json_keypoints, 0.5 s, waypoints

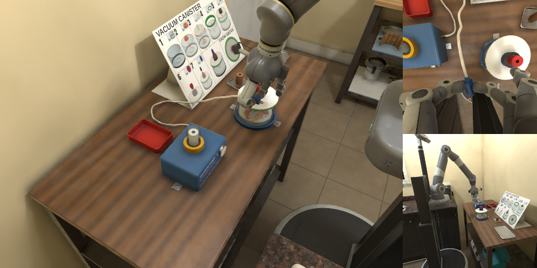R 472 72 172, 9 0 -100, -17 -99 -2, 13, tips 0 -21 157, 30 96 176, 0 15 159, -30 94 176. Base. Camera 246 751 776, 35 -59 -73, -86 -51 0
{"arm": {"points": [460.9, 71.7, 291.0, 474.6, 88.3, 171.9, 469.0, 56.0, 171.2], "thumb": [0.0, -20.7, 157.3], "index": [30.3, 95.6, 176.0], "middle": [0.0, 15.4, 159.1], "ring": [-30.3, 94.2, 176.0]}, "base": [0.0, 0.0, 0.000]}

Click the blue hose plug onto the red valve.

{"arm": {"points": [474.3, 23.0, 312.6, 507.6, 52.1, 200.6, 515.1, 33.3, 199.8], "thumb": [0.0, -7.0, 150.0], "index": [30.3, 95.9, 175.8], "middle": [0.0, -6.1, 146.8], "ring": [-30.3, 94.9, 176.1]}}
